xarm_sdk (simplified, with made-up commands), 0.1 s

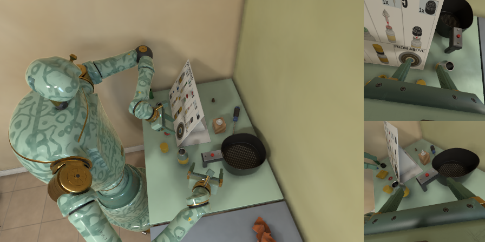R 519 -207 197, 38 76 -52, 89 -46 -2, 110. L 417 51 196, 59 -8 -80, -13 -99 0, 65. Base. Camera 401 -548 1071, 6 57 -82, 97 -22 -8
right.set_servo_cartesian([519.2, -207.2, 197.0, -177.5, -58.3, 60.3])
right.set_gripper_position(850)
left.set_servo_cartesian([416.9, 51.1, 195.8, -179.8, -36.5, -7.9])
left.set_gripper_position(505)
base.move(0.0, 0.0, 0.0)

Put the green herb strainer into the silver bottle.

right.set_servo_cartesian([519.1, -207.4, 196.9, -177.5, -58.3, 60.3])
left.set_servo_cartesian([416.8, 50.8, 195.8, -179.7, -36.5, -7.9])
base.move(1.8, -11.5, 5.9)
